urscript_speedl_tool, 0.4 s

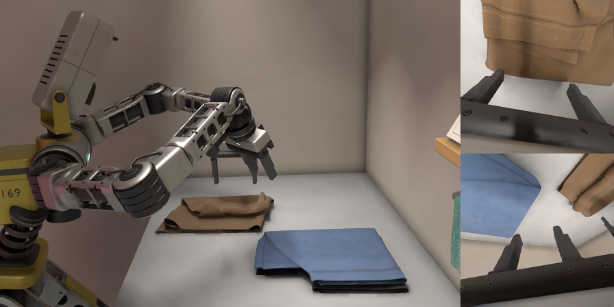R 62 367 1281, 35 86 38, -65 -6 75, 52. L -3 487 1611, 3 100 0, -98 3 18, 104. Base. Camera 1350, -1 24 97, 100 4 0

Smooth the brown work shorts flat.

speedl(in_tool([0.037, -0.044, -0.044, 0.33, 0.10, 0.47]), a=5) # right
rq_move(134) # right
speedl(in_tool([0.013, -0.007, 0.069, 0.00, 0.00, 0.00]), a=5) # left
rq_move(13) # left
set_base([0.000, 0.000, 0.000])
